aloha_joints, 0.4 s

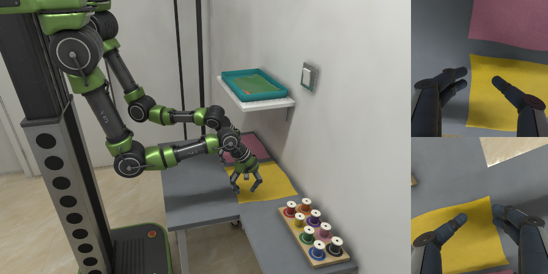R joints 2 6 96 -9 -63 -166, 569 -254 62, -1 0 -100, -97 25 1, 40, tips 0 -29 145, 12 28 147, -12 28 146. L joints -33 18 80 -22 -64 -144, 570 -47 62, 0 0 -100, 100 -1 0, 40, tips 0 29 145, 12 -28 147, -12 -28 147. Torso joints 658. Base. Camera 263 -1042 777, 17 85 -50, 98 -21 -3
[-0.568, 0.314, 1.390, -0.387, -1.117, -2.517, 0.32, 0.000, 0.029, 0.145, 0.012, -0.028, 0.147, -0.012, -0.028, 0.147, 0.032, 0.105, 1.668, -0.164, -1.096, -2.898, 0.32, 0.000, -0.029, 0.145, 0.012, 0.028, 0.147, -0.012, 0.028, 0.146, 0.658, 0.000, 0.000, 0.000]

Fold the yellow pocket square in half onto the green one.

[-0.520, 0.446, 1.145, -0.389, -0.998, -2.510, 0.32, 0.000, 0.029, 0.145, 0.012, -0.028, 0.147, -0.012, -0.028, 0.147, 0.034, 0.234, 1.455, -0.162, -1.013, -2.896, 0.32, 0.000, -0.029, 0.145, 0.012, 0.028, 0.147, -0.012, 0.028, 0.146, 0.658, 0.000, 0.000, 0.000]
